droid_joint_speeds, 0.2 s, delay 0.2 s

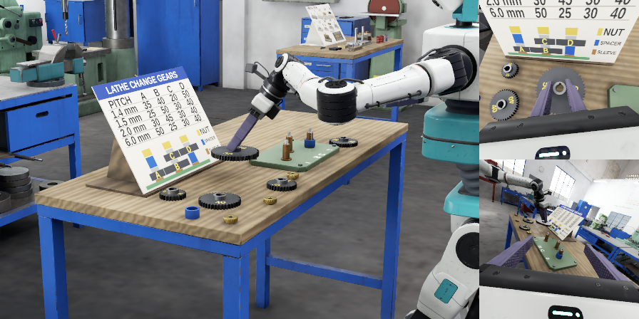R joints -13 6 35 137 96 -84 117, 367 -178 1035, 56 82 -7, 81 -54 22, 128. L joints 72 60 -70 109 -128 81 63, 574 333 959, 55 15 -82, 27 -96 0, 32. Torso joints 359. Base. Camera -395 2007 1441, 48 -84 -26, -87 -50 0

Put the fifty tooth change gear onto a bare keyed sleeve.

[-0.01, -0.01, 0.00, -0.01, 0.00, 0.00, -0.02, 0.00, 0.13, -0.35, -0.08, 0.10, 0.08, 0.07, -0.11, 0.83, 0.004, 0.000, 0.000, 0.00]
